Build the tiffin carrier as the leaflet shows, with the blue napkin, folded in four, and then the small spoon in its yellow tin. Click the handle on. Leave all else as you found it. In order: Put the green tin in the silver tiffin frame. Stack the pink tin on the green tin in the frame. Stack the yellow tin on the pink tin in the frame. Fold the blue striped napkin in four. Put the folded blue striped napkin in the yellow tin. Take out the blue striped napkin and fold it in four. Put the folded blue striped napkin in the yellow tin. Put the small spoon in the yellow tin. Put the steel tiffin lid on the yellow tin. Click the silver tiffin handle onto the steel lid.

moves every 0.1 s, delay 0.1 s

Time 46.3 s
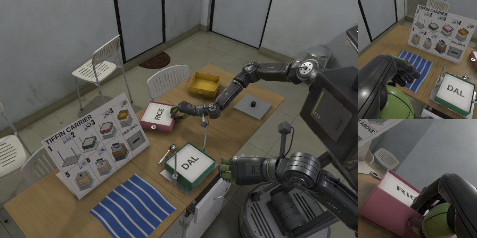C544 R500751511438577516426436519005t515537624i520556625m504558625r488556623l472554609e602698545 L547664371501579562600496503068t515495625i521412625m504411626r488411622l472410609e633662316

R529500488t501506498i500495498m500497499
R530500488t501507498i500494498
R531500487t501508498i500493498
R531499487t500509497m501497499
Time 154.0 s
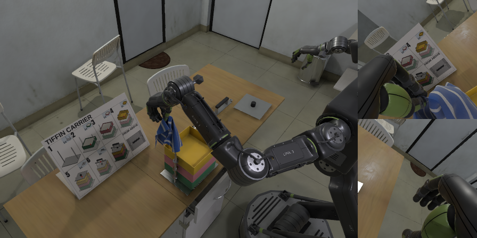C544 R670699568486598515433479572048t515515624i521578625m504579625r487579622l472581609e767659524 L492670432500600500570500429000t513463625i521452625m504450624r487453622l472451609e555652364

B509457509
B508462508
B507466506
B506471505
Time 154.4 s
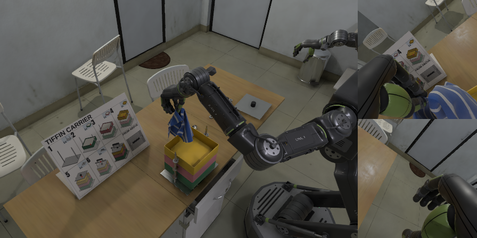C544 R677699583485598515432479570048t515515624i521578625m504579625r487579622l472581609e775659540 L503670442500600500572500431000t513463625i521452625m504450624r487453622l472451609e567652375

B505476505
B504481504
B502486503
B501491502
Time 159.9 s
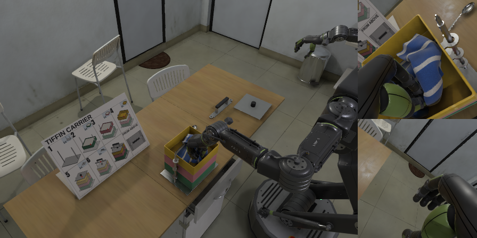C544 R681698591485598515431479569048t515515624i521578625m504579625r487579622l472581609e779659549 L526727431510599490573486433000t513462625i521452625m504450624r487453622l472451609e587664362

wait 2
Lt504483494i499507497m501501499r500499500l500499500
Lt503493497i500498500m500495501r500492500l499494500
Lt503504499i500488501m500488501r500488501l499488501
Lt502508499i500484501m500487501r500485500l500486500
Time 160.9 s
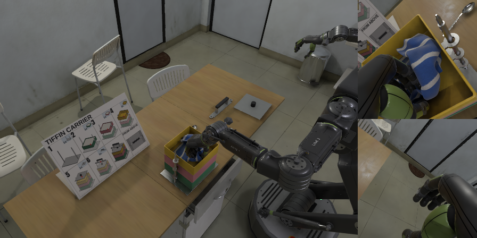C544 R681698591485598515431479569048t515515624i521578625m504579625r487579622l472581609e779659549 L526727431510599490573486433021t515471624i521434625m504436625r487436622l472435609e587664362

L501495500i500501500
L501487501i500502501
L500480501
L499477501501500501500
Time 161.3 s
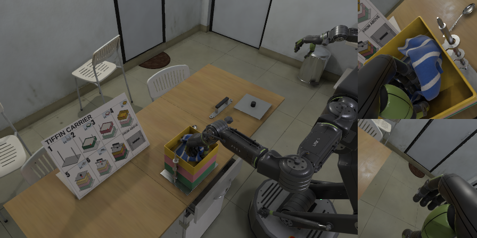C544 R681698591485598515431479569048t515515624i521578625m504579625r487579622l472581609e779659549 L526724431510599490573486433020t515471624i521435625m504436625r487435622l472434609e588664362

L498470502502500502500
L497462504503500503500e503502498
L495456505504500504500e502502500
L495454505504500505500e500501501
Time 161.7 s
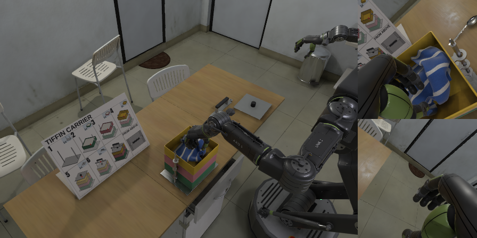C544 R681699591485598515431479569048t515515624i521578625m504579625r487579622l472581609e779660549 L525710433506600494573491433020t515471624i521436626m504436625r487435622l472434609e588664361

L495458505504500505500e499498502
L497468504503500503500e498498502
L498480503502500502500e499499502
Le500500501
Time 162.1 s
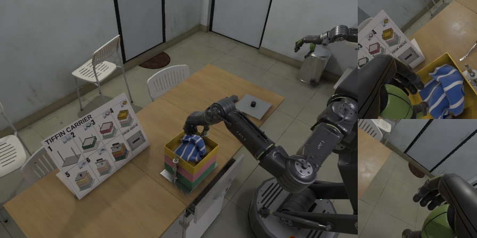C544 R681698591485598515431479569048t515515624i521578625m504579625r487579622l472581609e779659549 L523695435500600500574500432020t515471624i521436626m504436625r487435622l472434609e588664362

L500498500
L500499500
hold
L500500501500502500500t500512500i500488500m500488500r500489500l500488500
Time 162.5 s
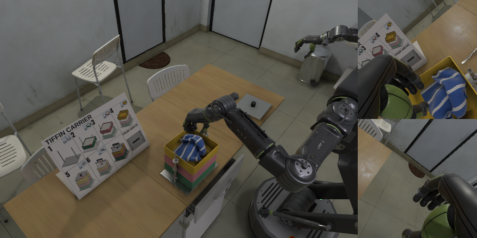C544 R681698591485598515431479569048t515515624i521578625m504579625r487579622l472581609e779659549 L523694435500600500574500432020t515471624i521436626m504436625r487435622l472434609e588664362

L500502502501506502500
L499504504501510503500m500490500r500490500
L498505505501514505500
L497505506502517506500
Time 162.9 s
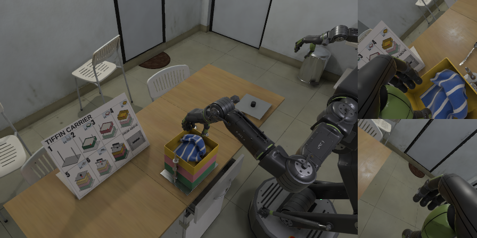C544 R681698591485598515431479569048t515515624i521578625m504579625r487579622l472581609e779659549 L522695436495600501563504423043t515482624i521424626m504424625r487424622l472422609e588664362

L498506506502517506500
L498506506502517505500
L498506505502518505500
L498506505502518506500
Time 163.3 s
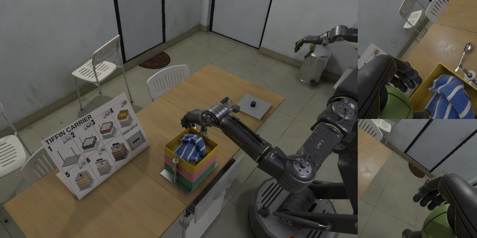C544 R681698591485598515431479569048t515515624i521578625m504579625r487579622l472581609e779659549 L521698439488599506540510409044t515483624i521424626m504424625r487423622l472422609e587664362

L497506506502517506500
L497506506502517506500
L498505505502518506500
L498505505501518506500
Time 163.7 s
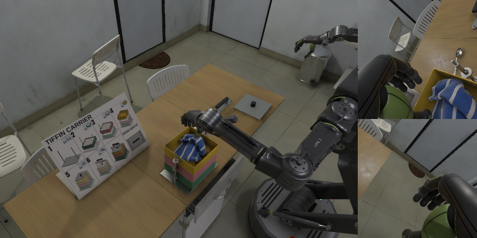C544 R681698591485598515431479569048t515515624i521578625m504579625r487579622l472581609e779659549 L519701442482598513514516402044t515483624i521424626m504424625r487423622l472422609e586663364

L498506505501518506500
L497506505502518506500
L497506506502518506500
L498506506502517506500
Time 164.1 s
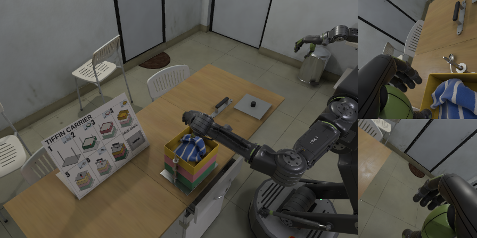C544 R681698591485598515431479569048t515515624i521578625m504579625r487579622l472581609e779659549 L518704444478595520487518403044t515483624i521424626m504424625r487423622l472422609e582663368

L498506505502517506500
L497506505501518506500
L497506505501518506500
L497506506502517506500e489496517
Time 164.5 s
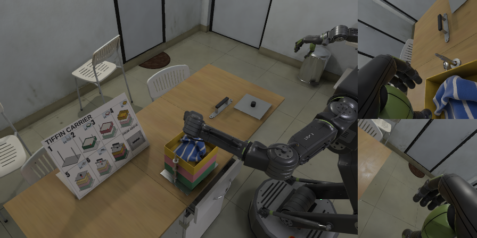C544 R681698591485598515431479569048t515515624i521578625m504579625r487579622l472581609e779659549 L516707447476593529460518410044t515483624i521424626m504424625r487423622l472422609e578662374

L497505506502517506500e489496518
L497505505501515505500e490498518
L498504503500511503500e493500514
L500501502500506502500
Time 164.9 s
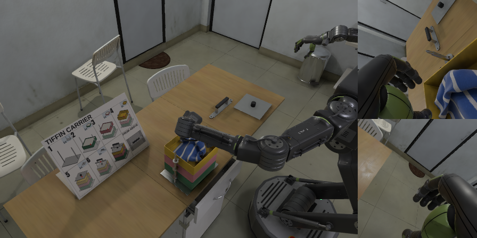C544 R681699592485598515431479569048t515515624i521578625m504579625r487579622l472581609e779659549 L515709449477591536441516421044t515483624i521424626m504424625r487423622l472422609e573661380

hold
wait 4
L501499499
L501499498
hold
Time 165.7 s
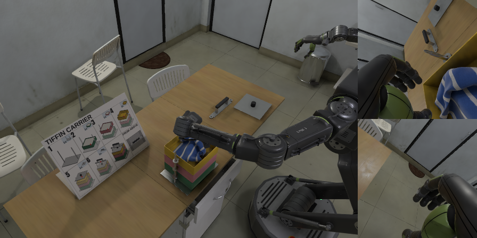C544 R681698592485598515431479569048t515515624i521578625m504579625r487579622l472581609e779659549 L515709449477590536439515422044t515483624i521424626m504424625r487423622l472422609e573661381

hold
hold
L501508500
L501517501
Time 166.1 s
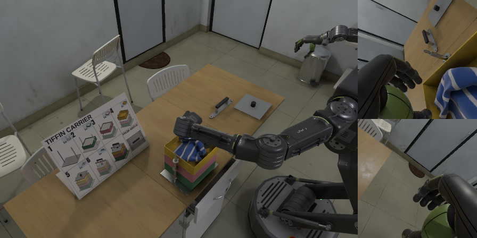C544 R681698592485598515431479569048t515515624i521578625m504579625r487579622l472581609e779659549 L515711449477590536439515422044t515483624i521424626m504424625r487423622l472422609e573661381

L501521502500501501500
L501520501
L501518501
L500515500
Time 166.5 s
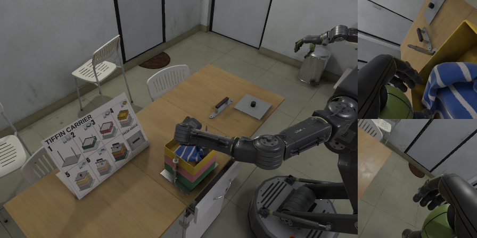C544 R681698592485598515431479569048t515515624i521578625m504579625r487579622l472581609e779659549 L515720450477590536438515423044t515483624i521424626m504424625r487423622l472422609e572664382

L500514500
L501512499
L501507500
L501501500
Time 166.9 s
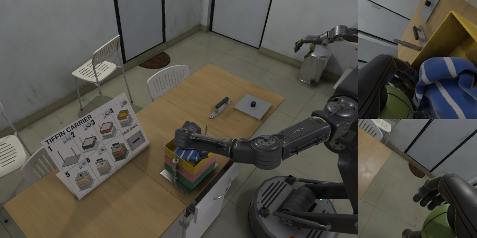C544 R681698592485598515431479569048t515515624i521578625m504579625r487579622l472581609e779659549 L515725450477590536438515423044t515483624i521424626m504424625r487423622l472422609e572665383

hold
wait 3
Lt500494500i500506500m500505500r500506500l500506500
hold
Li500506500m500505500r500506500l500506500
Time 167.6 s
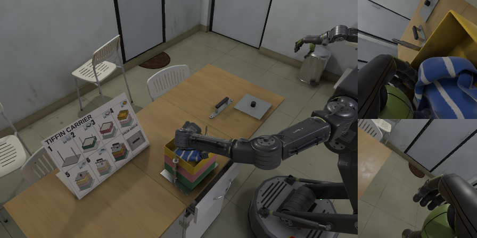C544 R681698592485598515431479569048t515515624i521578625m504579625r487579622l472581609e779659549 L515725450476590536438515423039t515480624i521427626m504426625r487426622l472425609e572665383

Lt500496500i500506500m500505500r500506500l500506500
Lt500497500i500506500m500505500r500506500l500505500
Lt500497500i500506500m500505500r500506500l500505500
Lt500496500i500506500m500505500r500506500l501505500
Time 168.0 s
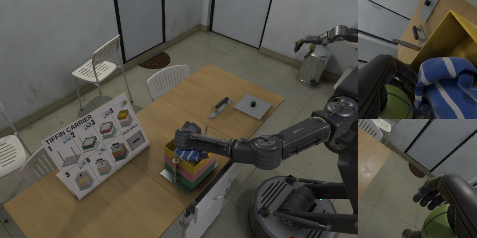C544 R681698592485598515431479569048t515515624i521578625m504579625r487579622l472581609e779659549 L515725450476590536438515423027t515475624i521434626m504433625r487434622l472432609e572665383

Li500506500m500505500r500506500l501505500
Lt500496500i500507499m500505500r500506500l500505500
Lt500496500i500507499m500505500r500506500l500504500
Lt500496500i500506500m500505500r500506500l500504500
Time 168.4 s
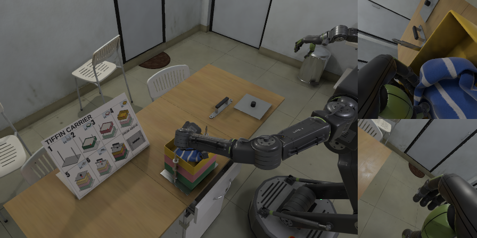C544 R681698592485598515431479569048t515515624i521578625m504579625r487579622l472581609e779659549 L515725450476590536438515423016t515471624i521442625m504439625r487441622l472438609e572665383

Lt500496500i500504500m500505500r500506499l500504500
Lt500495500i500505500m500505500r500506499l500504500
Lt500495500i500506500m500505500r500506500l500504500
Lt500495500m500505500r500505500l500505500
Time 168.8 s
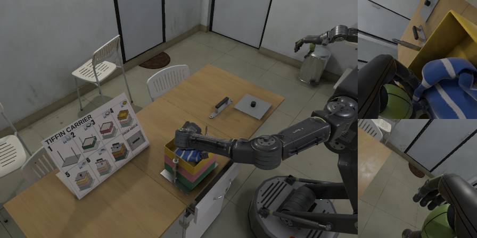C544 R681698592485598515431479569048t515515624i521578625m504579625r487579622l472581609e779659549 L515725450476590536438515423005t515466624i521447626m504445625r487448621l472443609e572665383

Lt500495500i500505499m500505500r500504500l500505500
Lt500495500i500504499m500505500l500505500
Lt500493500m500505500l500505500
hold
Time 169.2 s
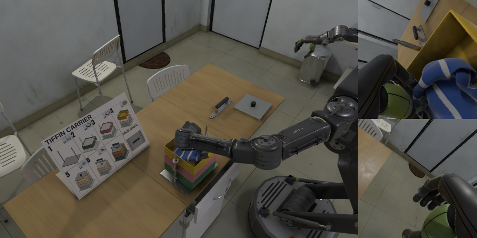C544 R681698592485598515431479569048t515515624i521578625m504579625r487579622l472581609e779659549 L515725450476590536438515423000t515464625i522450625m504450626r487453622l472449609e572665383

Lt501488497i499506498m500504498
Lt502480493i498510496m500506496
Lt502475490i498513495m501508496
hold
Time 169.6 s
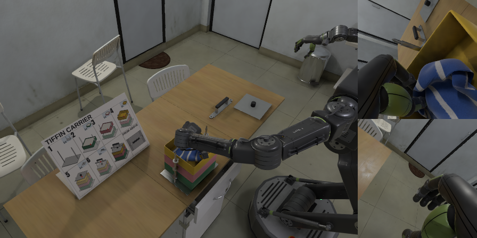C544 R681698592485598515431479569048t515515624i521578625m504579625r487579622l472581609e779659549 L515725450476590536438515423000t515463626i521450625m504451626r487453622l472451609e572665383

hold
hold
L501492500
L501484500
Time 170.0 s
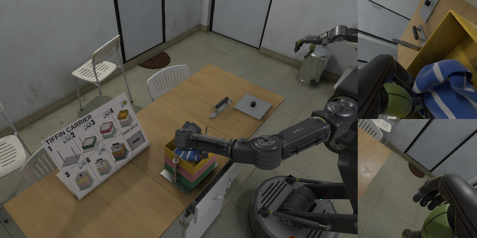C544 R681698592485598515431479569048t515515624i521578625m504579625r487579622l472581609e779659549 L515725450476590536438515423000t515463626i521451625m505452626r487453622l472451609e572665383

L501480499499499499500
L501478498497498498500
L502474498494497497500
L503471497492495496500e501489499
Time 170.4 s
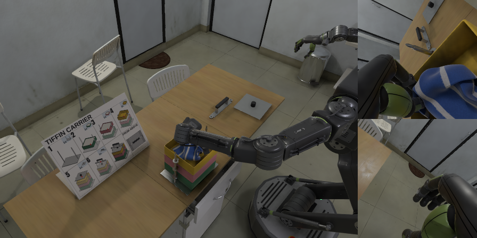C544 R681698592485598515431479569048t515515624i521578625m504579625r487579622l472581609e779659549 L515716449477592533440514421000t515463626i521451625m505452626r487453622l472451609e573662381

L503469496491494495500e500488501
L503469496491494494500e499489503
L503473497492495495500e499490504
L503478498494496496500e498492504
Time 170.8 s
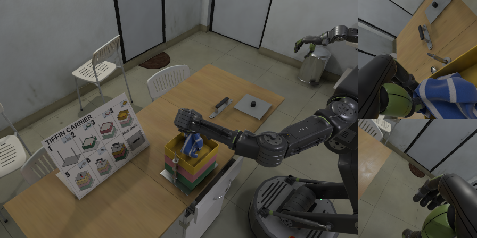C544 R681699592485598515431479569048t515515624i521578625m504579625r487579622l472581609e779659549 L516704447483597519448508415000t515463626i521451625m505452626r487453622l472451609e573658382

L502488498
L501496499
L500499500499500500500
hold
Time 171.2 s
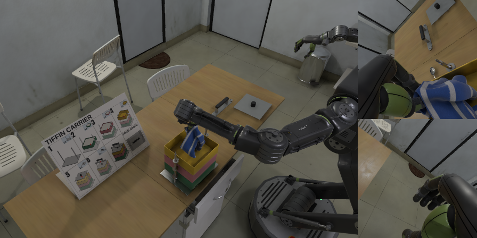C544 R681698592485598515431479569048t515515624i521578625m504579625r487579622l472581609e779659549 L517700446485598515451505413000t515463626i521451625m505452626r487453622l472451609e572657383

L501499500
hold
hold
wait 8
R492500493498500501500t500496500i500504500m500503500r500504500l500503500 L500488500501498498500
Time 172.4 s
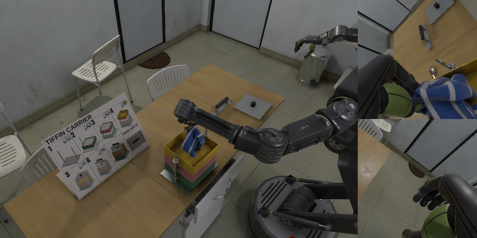C544 R681698592485598515431479569048t515515624i521578625m504579625r487579622l472581609e779659549 L517700446485598514450505413000t515463626i521451625m505452626r487453622l472451609e572657383

R482501485496499502500t500491500i500509500m500509500r500509500l501506500 L500475500502495496500
R474502479495499503500 L500464500502492495500
R470503477494499504500 L500459500502491494500
R469503475494499504500l500501500 L500456499502490493500
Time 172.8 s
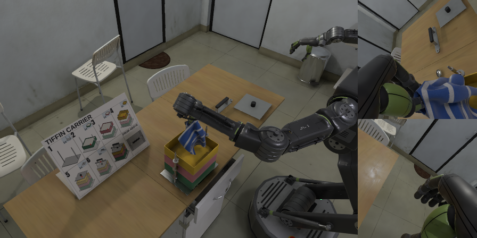C544 R670700583481598507430481569065t515507624i521587625m504587625r487587622l473587609e773662556 L517686446490598516460511409000t515463626i521451625m505452626r487453622l472451609e572654383

R469503475493499504500l500502500 L500455500502490493500
R468502475493499504500 L500455500502490494500
R468503474493499504500l500501500 L500456500502490494500e499483508
R468503474494499505500 L501457503502488493500e502483506
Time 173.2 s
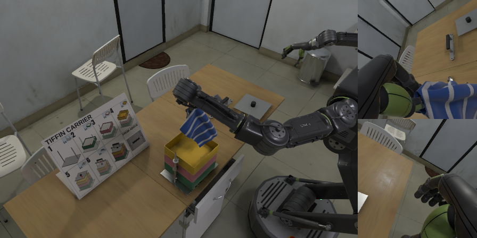C544 R656701572476597497430485570066t515506624i521587625m504587625r487588622l473589609e761667564 L516668446497598518476517404000t515463626i521451625m505452626r487453622l472451609e572649386

R468503474493499505500 L505459508503486493500
R469503474493499504500 L509467514503485494500
R469503474493498504500e466509513 L512476520502484495500
R469503474493499504500 L514484525502483496500
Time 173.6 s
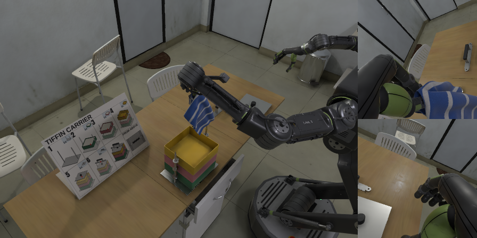C544 R642703560471595487430488570066t515506624i521587625m504587625r487588622l473589609e747672571 L519654452502598521499521402000t515463626i521451625m505452626r487453622l472451609e573645386

R468502474493499505500 L516490529502482497500
R468503474493499505500 L517493530502482497500
R469503475494499504500 L518495530502483497500
R469503475493499504500 L520498528501483497500
